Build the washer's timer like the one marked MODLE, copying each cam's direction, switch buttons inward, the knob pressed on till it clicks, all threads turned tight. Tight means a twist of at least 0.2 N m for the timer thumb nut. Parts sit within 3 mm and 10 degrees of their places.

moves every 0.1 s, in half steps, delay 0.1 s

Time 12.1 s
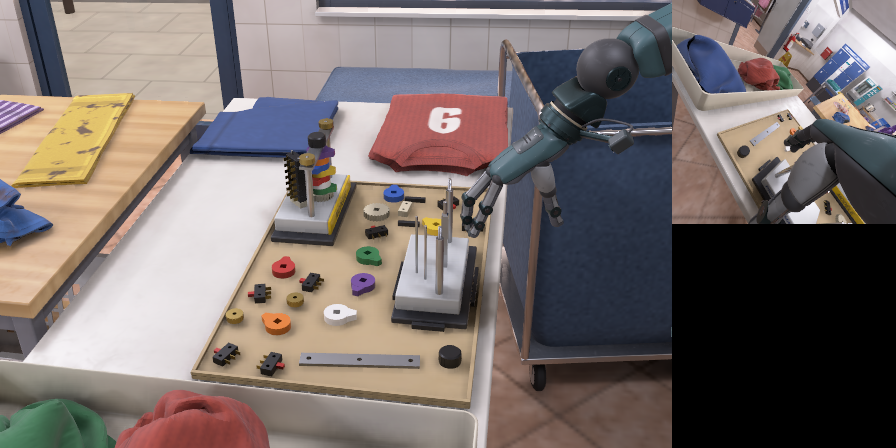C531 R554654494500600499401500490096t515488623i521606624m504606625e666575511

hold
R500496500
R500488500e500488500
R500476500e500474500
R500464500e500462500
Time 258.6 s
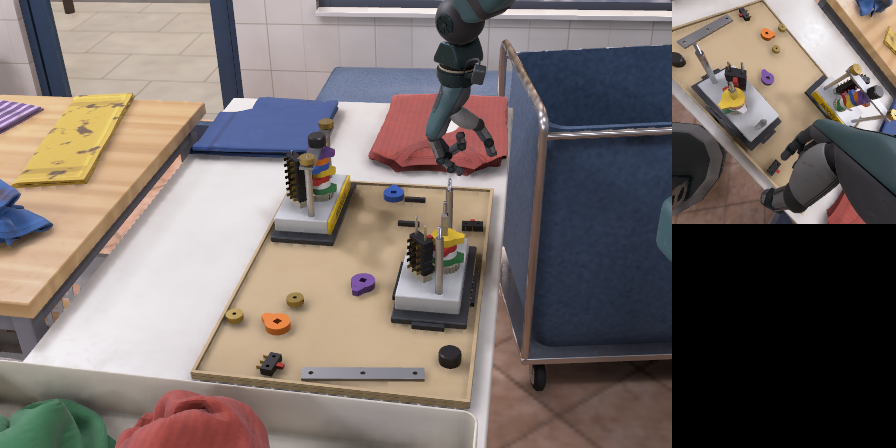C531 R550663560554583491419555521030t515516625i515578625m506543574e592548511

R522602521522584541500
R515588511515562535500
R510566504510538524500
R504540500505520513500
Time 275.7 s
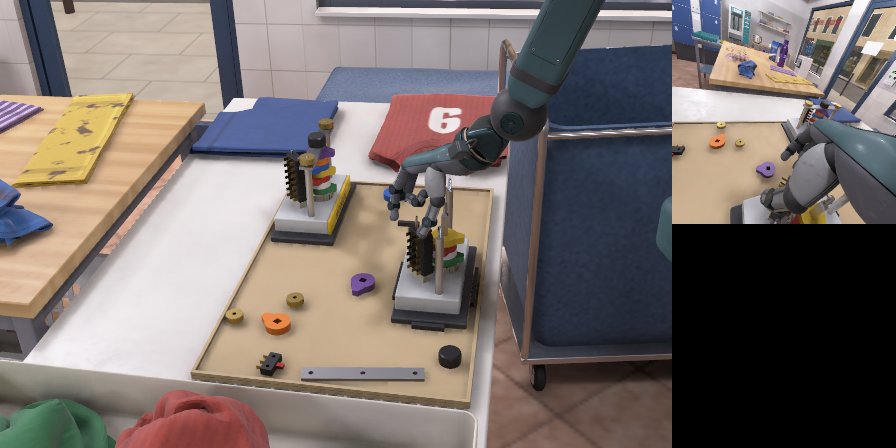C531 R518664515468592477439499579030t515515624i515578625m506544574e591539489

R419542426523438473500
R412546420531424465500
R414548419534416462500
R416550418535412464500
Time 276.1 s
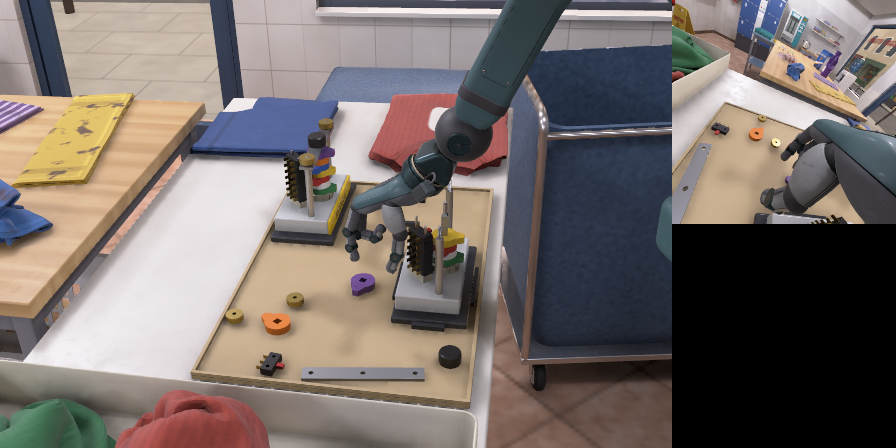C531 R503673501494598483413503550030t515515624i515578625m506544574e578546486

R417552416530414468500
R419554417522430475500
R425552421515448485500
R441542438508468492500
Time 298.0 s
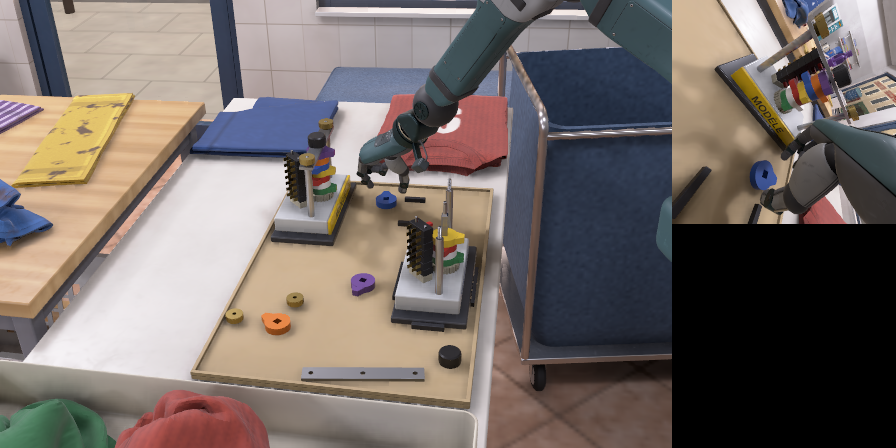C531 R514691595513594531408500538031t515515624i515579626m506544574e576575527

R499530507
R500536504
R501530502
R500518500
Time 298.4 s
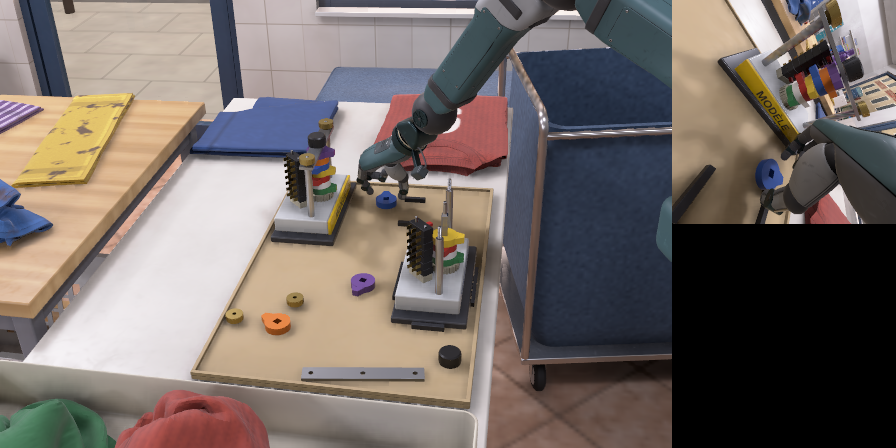C531 R514696596514594531408501539031t515515624i515579626m506544574e575579529

R500508500
hold
hold
hold
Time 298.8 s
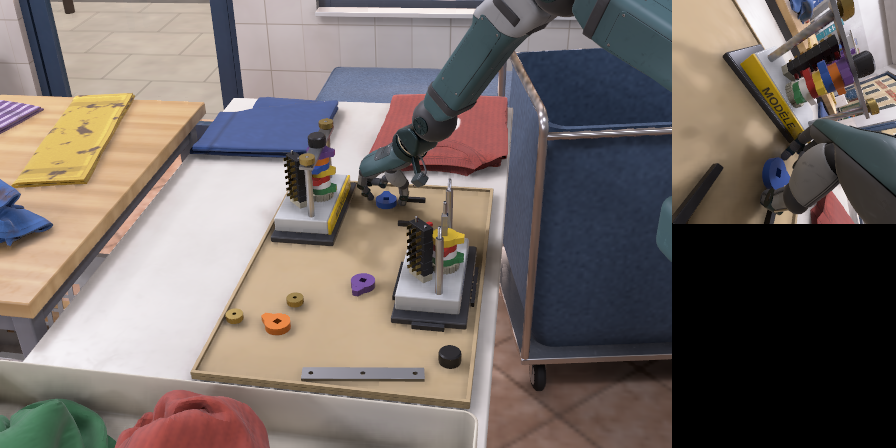C531 R514698596513594532408500539031t515515624i515579626m506544574e574581529

hold
hold
R500502500i501499500
R498504501
hold
R500504500500500500500
hold
hold
Rt500505500i500495500
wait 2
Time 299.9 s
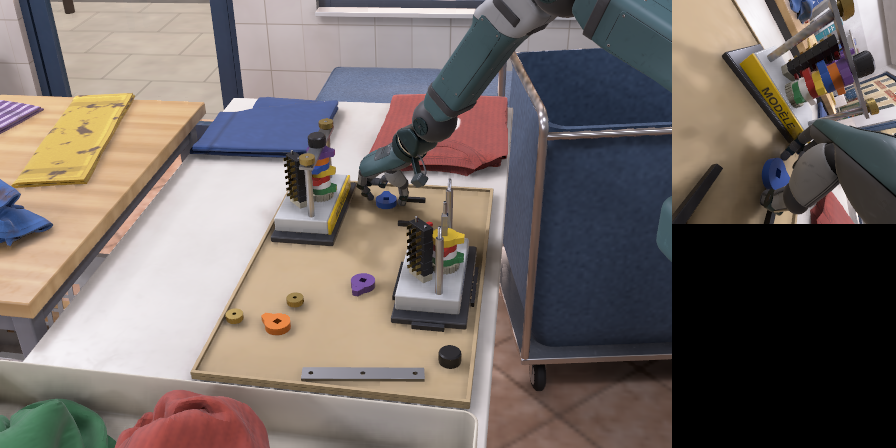C531 R514698596513594532408500539031t515515625i515578626m506544574e574581529

Rt500505500i500494500
Rt501505500i501494500
Rt501505500i501493500
Rt501505500i501493500
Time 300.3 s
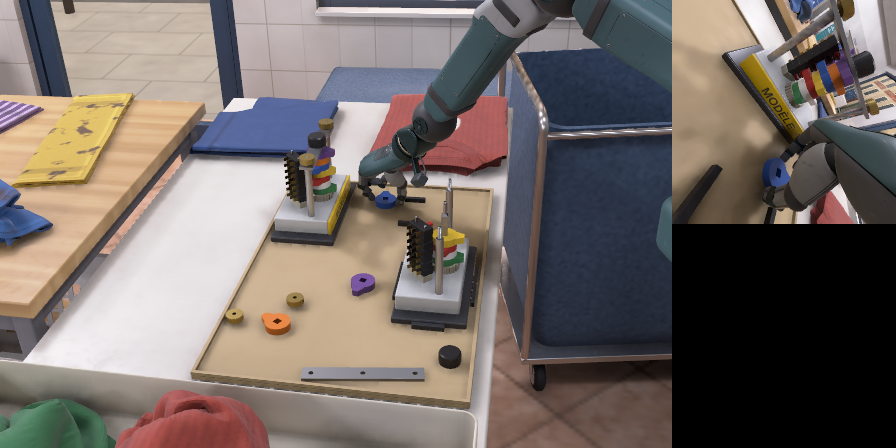C531 R514698596513594532408500539025t514519625i515575626m506544574e574581529

Rt501505500i501492500
Rt500501499i500491499
Rt501504499i501493498
Ri501493498m500500497
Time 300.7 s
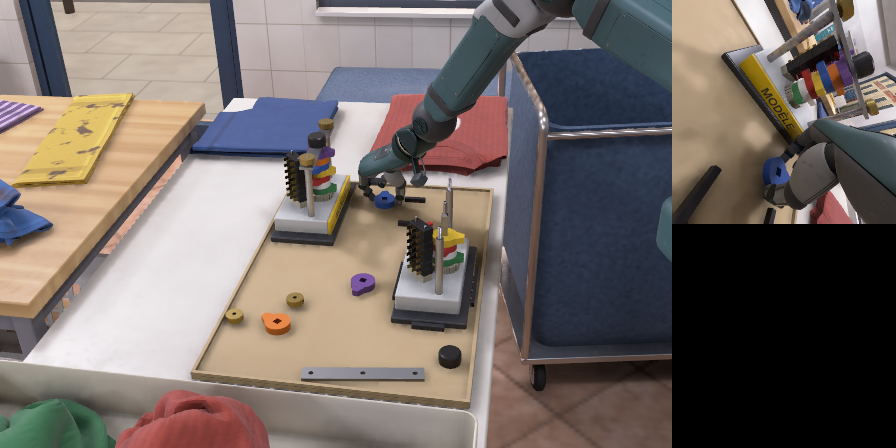C531 R514698596513594532408499539022t515521625i514572626m506544574e574581529

R504502498t500506499i501493498
R503502501491512504500t501506499i501493499m500500497
R502502504477530512500m500500497
R503502507468546518500
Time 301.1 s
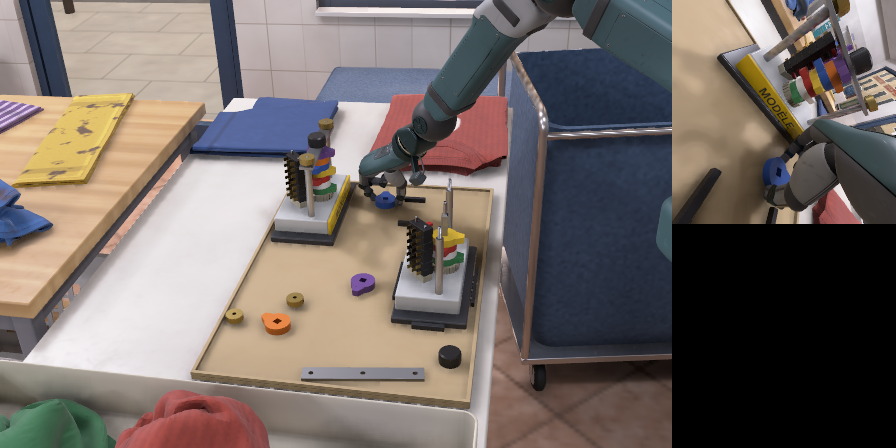C531 R514698596512595527410499544021t514521624i515571625m506544571e574581529

R506502508464556524500
R506502508468558527500
R508502508474552526500
R507502506482538519500
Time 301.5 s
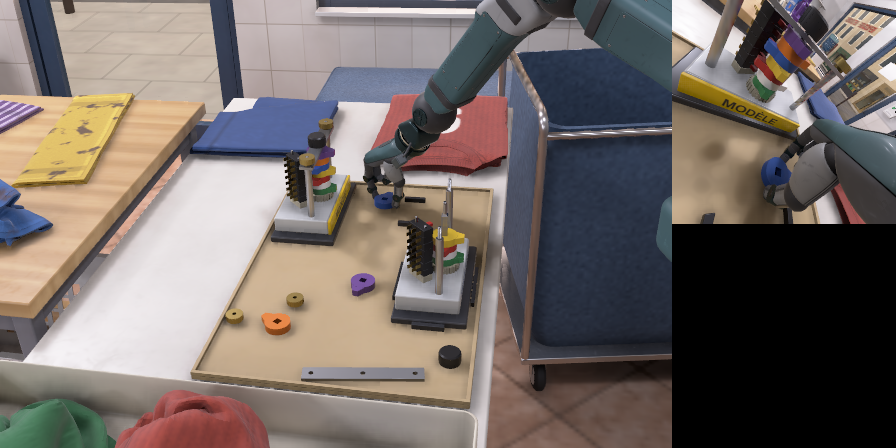C531 R514698596500600501433499574021t514521624i515571625m506544569e575582531

R505502502489520511500
R503502501495508504500
hold
hold
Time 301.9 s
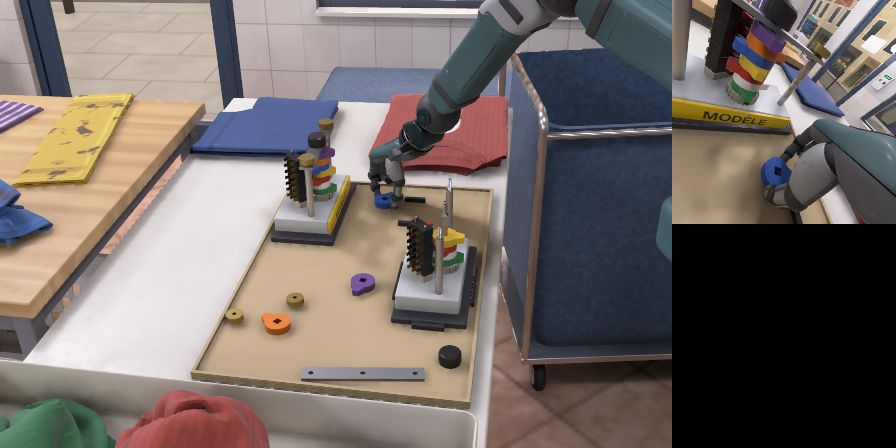C531 R514698596493600495444500583021t515521624i515571626m506544569e576582531

R500502500500500500500
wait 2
Rt500503500i500497500
Rt500501500i501500500
Rt500498500i500502500
Rt500496500i500505500
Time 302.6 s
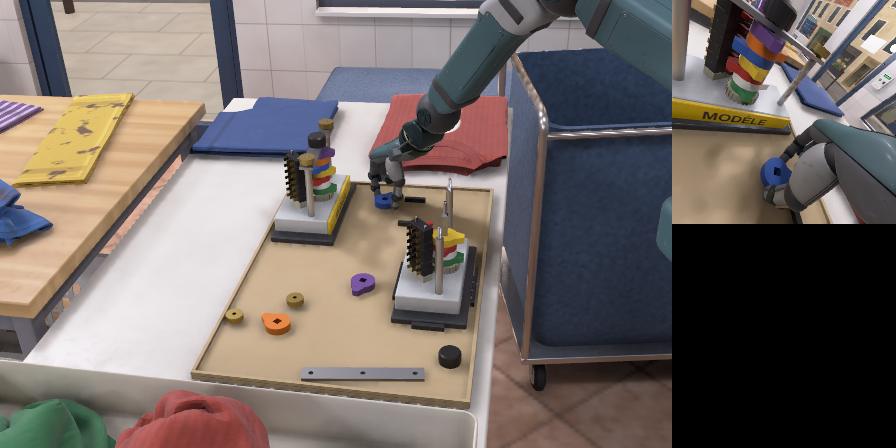C531 R514698596493600495444500583022t515520624i515571626m506544569e576582531

R500502500t500493500i499509500m500500501
Rt501493500i500510500m500500503
Ri500510500m500500504
Rt501500500i500507500m500500504
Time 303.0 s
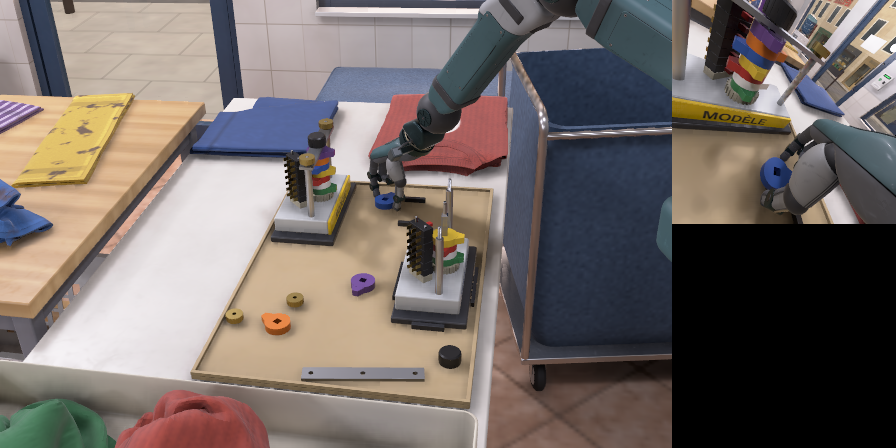C531 R514698596493600495444500583032t515513624i515578625m506544571e576582531

Rt500502500
Ri499503500
R501502502498508505500t500503500i499501500m500500501
R501502502492520512500t500505500i500496500m500500499
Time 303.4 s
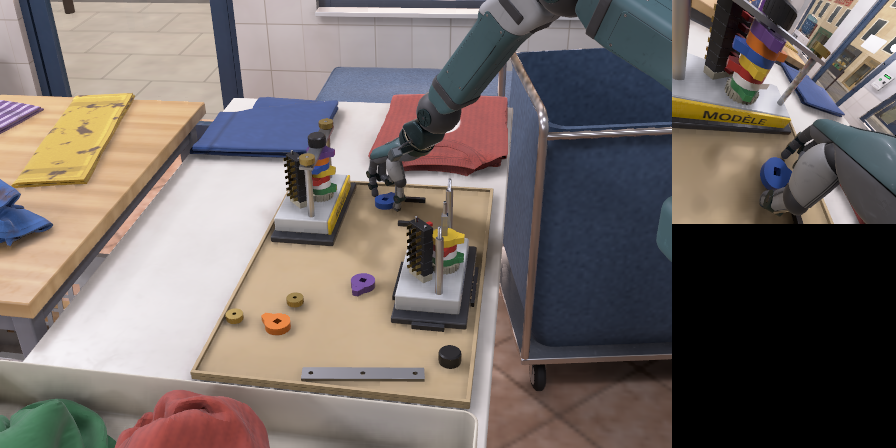C531 R514698596493600495444500583034t515513624i515582625m506544574e576582531

R501502502490526517500i501495500m500500497
R500502500492526517500i501495500
R500504500495520513500t502500500i500499500m500500502
R501504502497512508500t502498500i499501500
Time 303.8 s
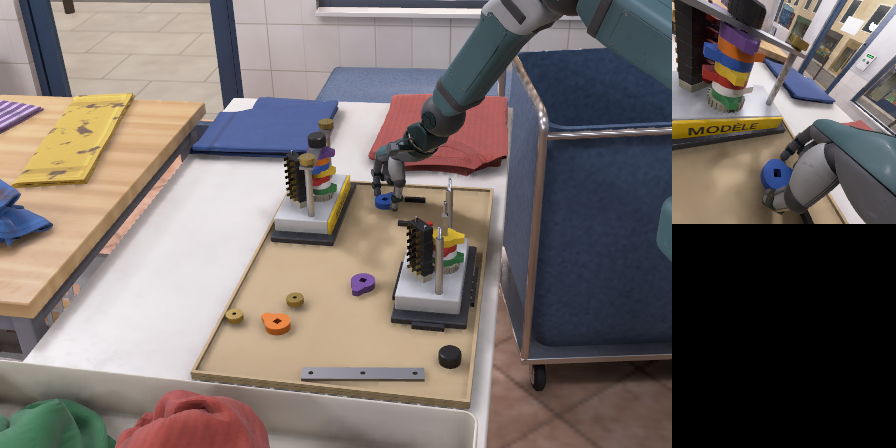C531 R514698596481598491459500591029t513517624i516577625m506544571e577581532

Rt503498500
R500504500501502502500t503498500i500501500
Rt503498500
Rt503498500
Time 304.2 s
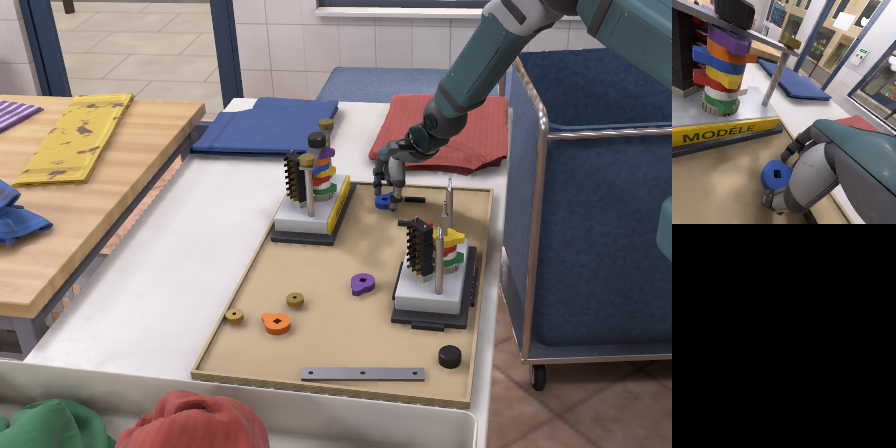C531 R514698596478597491462500593030t514516624i515578625m506544575e577581532

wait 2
R503502497i500501500
R505504496t501499501
hold
Rt500499501
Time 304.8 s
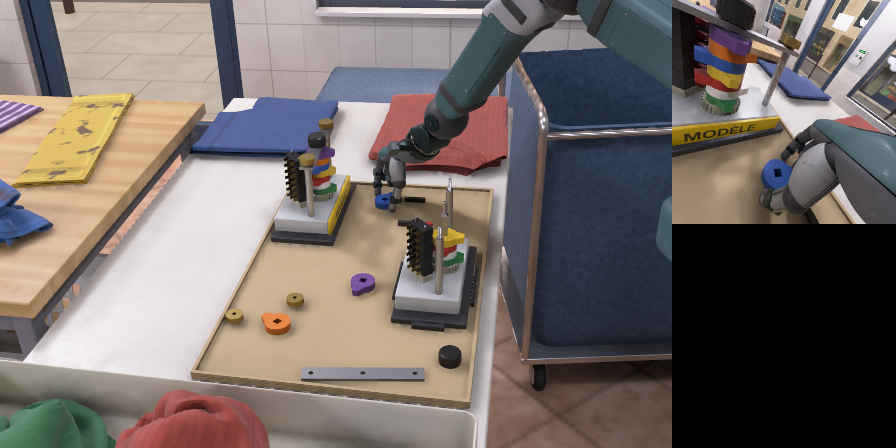C531 R514698596477597491462500593032t517514624i515580625m506544575e577581532

Rt499498500
Rt498498500
Rt498504500i500495500
hold
Ri500495500
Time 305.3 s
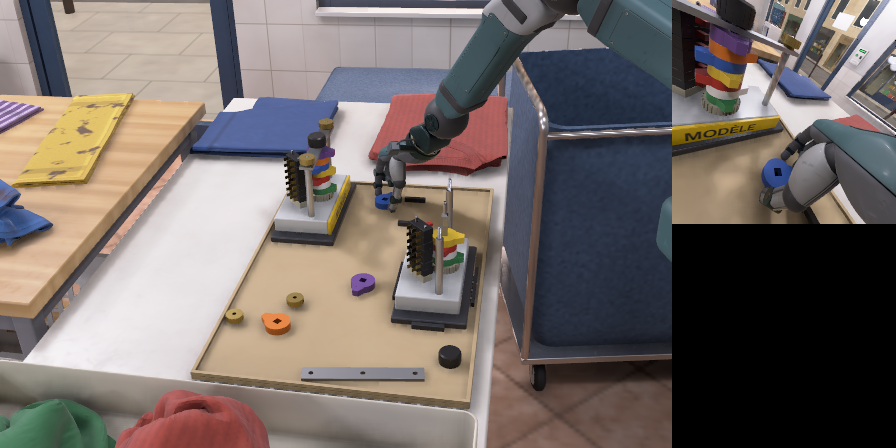C531 R514698596478597491462500593030t517516625i515578625m506544575e577581532

Rt498505500i500495500
Ri500495500
Rt498506499i500495500
Rt498506499i500495500
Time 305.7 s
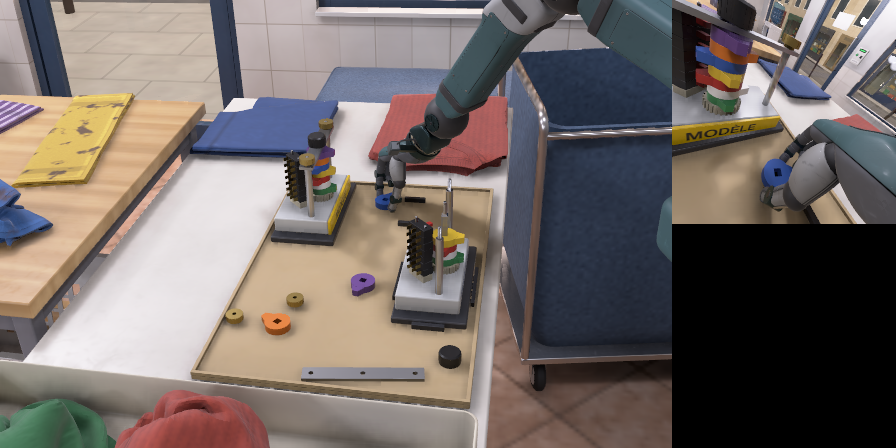C531 R515698595478597491462500593026t517517625i515572625m506544575e577581532

Ri500495500
Rt499502500i500498500
Rt499506499i500495499m500500499
Rt500510498i501492498m500500497
Rt500512498i501490497
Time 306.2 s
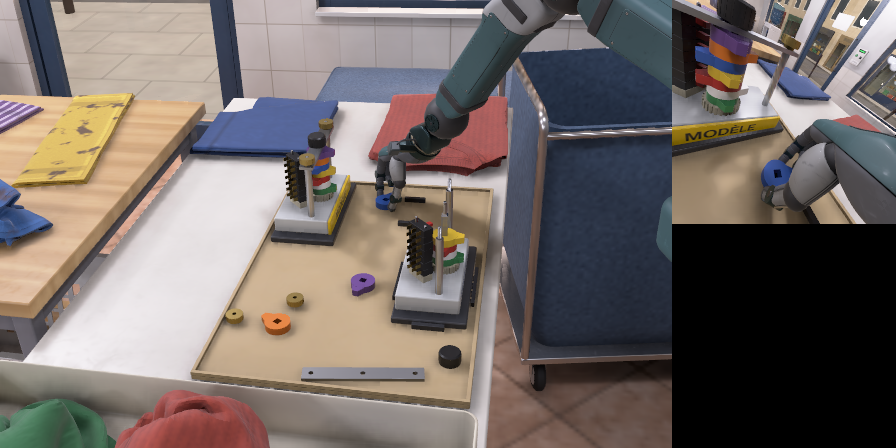C531 R514698596477597491462500593023t516518625i515570626m506544574e577581532

Rm500500497
Rt500513498i501490498m500500497
R500500500499498498500m500500497
R500482494501490491500m500500497
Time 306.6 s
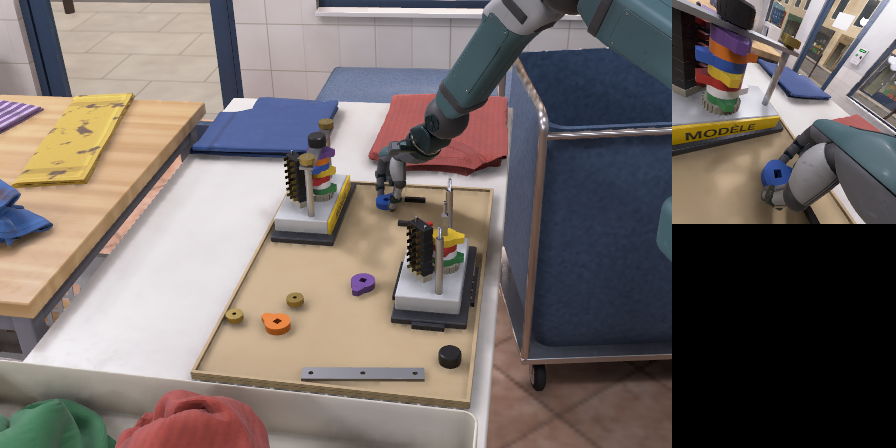C531 R515698596478597491462500593022t516519624i515568625m507544571e577581532

R500460485503476481500t500510498i501491498m500500497
R502440464504452464500t500506499i501494499m500500497
R504432444502430449500m500500497
R504438433502416443500t500507499i501493499m500501498
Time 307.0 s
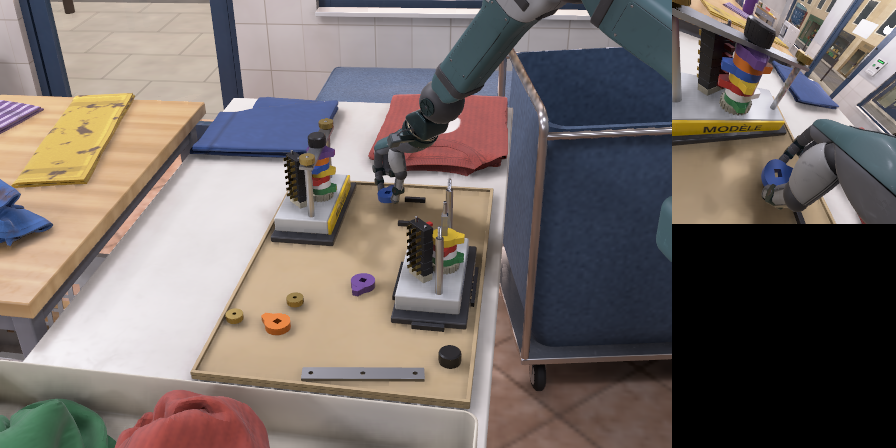C531 R516692592494599490447505584022t516520624i515569625m507544567e578575529

R505446430498408444500t500508499i501492498m500501498
R507456430495404448500t500509499i501491498
R507462430492400451500t500511498i501490497m500500498
R510464431488400455500t501512498i501489497
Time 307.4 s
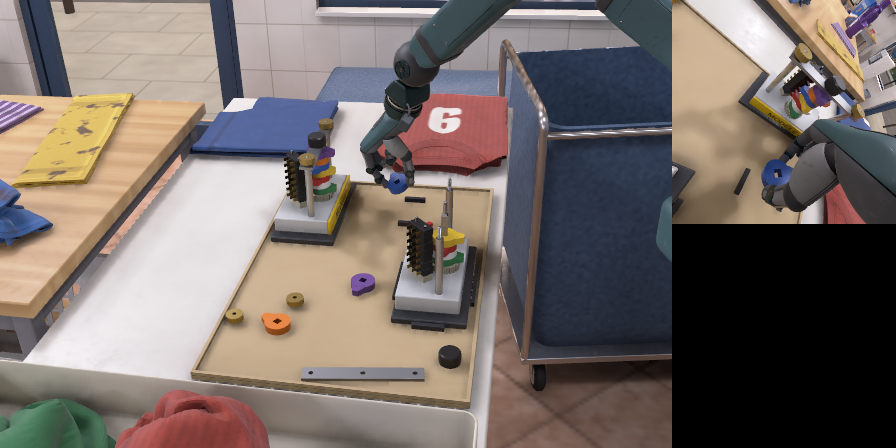C531 R519680578536593500414534537022t516519624i515569625m507545564e576568522

R512466432485398459500
R515468433480398463500i501489498
R516468435477398466500
R520470435472398470500
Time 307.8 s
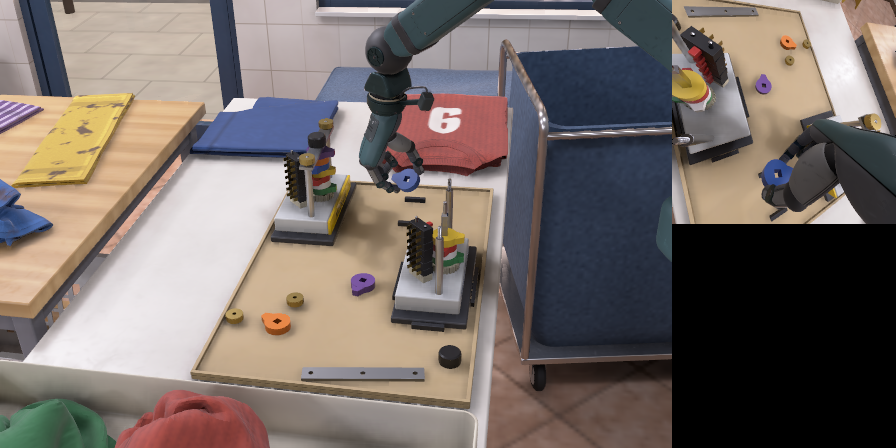C531 R522672565553581526425559470022t516520624i515569625m507545563e573566516

R522468434467398473500
R524468433462400477500
R524468433456400479500
R525466431453402481500
